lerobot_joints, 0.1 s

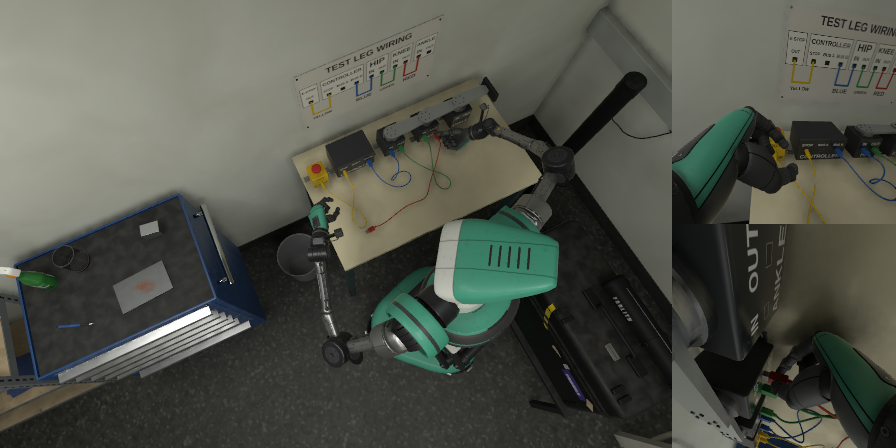R joints 99 83 -125 79 -21 39 -95, 520 -455 45, 72 69 -8, -2 -9 -100, 0, tips 18 37 124, 19 59 126, 7 46 62, -10 43 55, -22 42 51. L joints 28 44 -18 116 67 -46 36, 532 102 203, 14 -76 -64, -95 8 -31, 13, tips 15 -27 124, 15 -67 125, 6 -43 74, -10 -40 66, -22 -39 60. Torso joints 275. Base. Camera 61 390 1620, 28 -16 -95, -66 -75 -6
{"right_j1.pos": 98.7, "right_j2.pos": 83.4, "right_j3.pos": -125.5, "right_j4.pos": 79.2, "right_j5.pos": -21.4, "right_j6.pos": 39.2, "right_j7.pos": -95.1, "right_grip.pos": 0, "right_thumb_x.pos": 17.6, "right_thumb_y.pos": 36.8, "right_thumb_z.pos": 124.1, "right_index_x.pos": 18.6, "right_index_y.pos": 58.6, "right_index_z.pos": 125.6, "right_middle_x.pos": 6.6, "right_middle_y.pos": 45.6, "right_middle_z.pos": 62.1, "right_ring_x.pos": -9.8, "right_ring_y.pos": 43.3, "right_ring_z.pos": 55.5, "right_little_x.pos": -21.8, "right_little_y.pos": 42.2, "right_little_z.pos": 50.8, "left_j1.pos": 27.8, "left_j2.pos": 43.9, "left_j3.pos": -18.0, "left_j4.pos": 115.8, "left_j5.pos": 67.1, "left_j6.pos": -45.8, "left_j7.pos": 36.1, "left_grip.pos": 13, "left_thumb_x.pos": 15.1, "left_thumb_y.pos": -27.3, "left_thumb_z.pos": 123.8, "left_index_x.pos": 15.0, "left_index_y.pos": -66.6, "left_index_z.pos": 125.5, "left_middle_x.pos": 6.5, "left_middle_y.pos": -43.5, "left_middle_z.pos": 73.8, "left_ring_x.pos": -10.0, "left_ring_y.pos": -40.0, "left_ring_z.pos": 65.9, "left_little_x.pos": -21.6, "left_little_y.pos": -38.9, "left_little_z.pos": 59.8, "t1.pos": 274.9, "forward.pos": 0.0, "left.pos": 0.0, "turn_left.pos": 0.0}

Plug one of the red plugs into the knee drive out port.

{"right_j1.pos": 98.7, "right_j2.pos": 83.3, "right_j3.pos": -125.4, "right_j4.pos": 79.1, "right_j5.pos": -21.3, "right_j6.pos": 39.2, "right_j7.pos": -95.2, "right_grip.pos": 0, "right_thumb_x.pos": 20.1, "right_thumb_y.pos": 60.2, "right_thumb_z.pos": 114.3, "right_index_x.pos": 20.9, "right_index_y.pos": 33.4, "right_index_z.pos": 113.9, "right_middle_x.pos": 6.6, "right_middle_y.pos": 45.2, "right_middle_z.pos": 62.6, "right_ring_x.pos": -10.0, "right_ring_y.pos": 43.1, "right_ring_z.pos": 55.6, "right_little_x.pos": -21.4, "right_little_y.pos": 42.2, "right_little_z.pos": 50.9, "left_j1.pos": 27.8, "left_j2.pos": 43.9, "left_j3.pos": -18.1, "left_j4.pos": 115.8, "left_j5.pos": 67.1, "left_j6.pos": -45.8, "left_j7.pos": 36.1, "left_grip.pos": 13, "left_thumb_x.pos": 14.6, "left_thumb_y.pos": -27.3, "left_thumb_z.pos": 123.8, "left_index_x.pos": 14.8, "left_index_y.pos": -66.3, "left_index_z.pos": 125.4, "left_middle_x.pos": 6.4, "left_middle_y.pos": -43.6, "left_middle_z.pos": 74.0, "left_ring_x.pos": -10.0, "left_ring_y.pos": -40.1, "left_ring_z.pos": 66.1, "left_little_x.pos": -21.4, "left_little_y.pos": -38.9, "left_little_z.pos": 59.8, "t1.pos": 275.0, "forward.pos": 0.0, "left.pos": 0.0, "turn_left.pos": 0.0}
